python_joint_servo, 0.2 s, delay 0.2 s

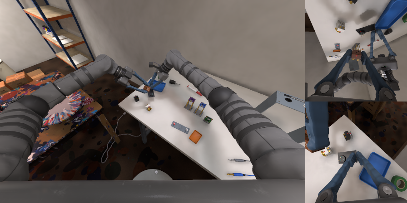R joints 66 11 -58 53 111 -94 -46, 666 13 88, -2 53 -85, 96 25 13, 1. L joints 66 37 -69 85 134 -74 115, 577 39 159, -5 -78 -62, 88 -33 34, 29. Camera 96 0 621, 63 0 -78, 0 -100 0
right.servo_j([1.158, 0.188, -1.015, 0.924, 1.939, -1.645, -0.798])
right.gripper.move(0.001)
left.servo_j([1.151, 0.654, -1.200, 1.485, 2.332, -1.292, 2.016])
left.gripper.move(0.029)

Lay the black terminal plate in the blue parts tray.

right.servo_j([0.964, 0.392, -0.873, 1.277, 1.865, -1.332, -0.792])
right.gripper.move(0.000)
left.servo_j([1.116, 0.623, -1.185, 1.467, 2.320, -1.245, 1.980])
left.gripper.move(0.000)
